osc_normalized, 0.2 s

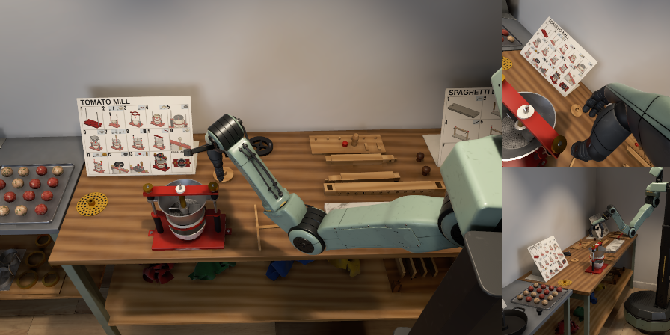R 425 555 1078, 0 0 -100, 96 27 0, 67, tips 19 13 149, 31 99 150, 8 99 150, -13 48 80. Base. Camera -423 374 1948, 70 7 -72, 8 -100 -2

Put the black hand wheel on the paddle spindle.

[0.275, -0.075, 0.006, -0.002, -0.006, 0.030, -0.49, -0.002, -0.043, 0.000, 0.000, 0.043, 0.000, 0.000, 0.042, 0.000, 0.000, 0.000, 0.000, 0.000, 0.000, 0.000]
